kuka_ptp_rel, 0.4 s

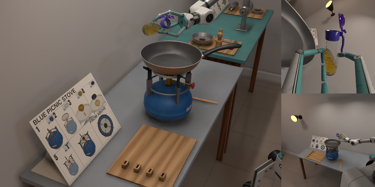R joints 95 60 -122 78 -82 -25 -123, 821 -332 408, 96 27 -3, 24 -81 54, 37, tips 0 -16 196, 9 39 198, -7 -17 190. Torso joints 425. Base. Camera 1377 1233 1089, -25 -81 -53, -96 28 1

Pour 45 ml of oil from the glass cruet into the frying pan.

PTP_REL {A1 1.51, A2 -1.00, A3 -1.17, A4 -2.26, A5 -7.09, A6 0.48, A7 5.76}
GRIP(22.4)
SET_thumb({thumb_x 0.0, thumb_y 0.9, thumb_z 0.1})
SET_index({index_x 1.0, index_y -0.5, index_z 0.1})
